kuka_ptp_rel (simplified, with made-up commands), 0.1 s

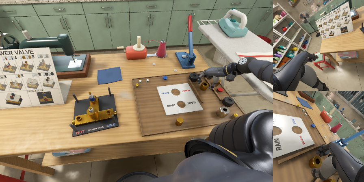R joints 103 105 -125 80 124 -41 -57, 355 -647 46, 0 0 -100, 98 21 0, 50, tips 15 14 124, 24 79 125, 6 79 125, -9 40 66, -21 39 60. L joints -36 62 85 133 85 -105 23, 291 466 314, 0 0 -100, -98 -18 0, 96, tips 15 12 123, 21 -106 124, 4 -106 125, -13 -107 122, -28 -104 102. Torso joints 647. Base. Head -30 50. Camera 117 -39 594, 56 -32 -77, -50 -87 0

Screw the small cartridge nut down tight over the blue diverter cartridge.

R: PTP_REL {A1 0.06, A2 -0.07, A3 -0.19, A4 -0.10, A5 0.15, A6 0.08, A7 -0.13}
R: GRIP(47.7)
R: SET_thumb({thumb_x -0.1, thumb_y 2.0, thumb_z 0.0})
R: SET_index({index_x 0.0, index_y -2.1, index_z 0.0})
R: SET_middle({middle_x 0.0, middle_y -2.1, middle_z 0.0})
